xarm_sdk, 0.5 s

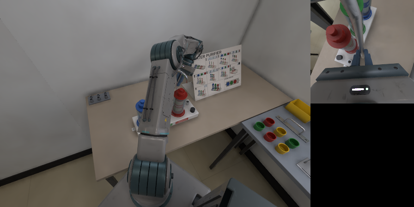R 269 -507 1040, 5 53 -84, 100 -9 0, 12. Base. Head -52 49. Camera -29 88 1609, 40 -52 -75, -79 -61 0
arm.set_servo_cartesian([268.7, -506.9, 1040.2, -180.0, -32.4, 85.1])
arm.set_gripper_position(93)
base.move(0.0, 0.0, 0.0)
head.move(-52.1, 49.0)

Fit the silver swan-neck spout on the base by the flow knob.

arm.set_servo_cartesian([205.2, -534.0, 1033.7, -179.6, -42.4, 64.3])
arm.set_gripper_position(3)
head.move(-52.0, 49.0)
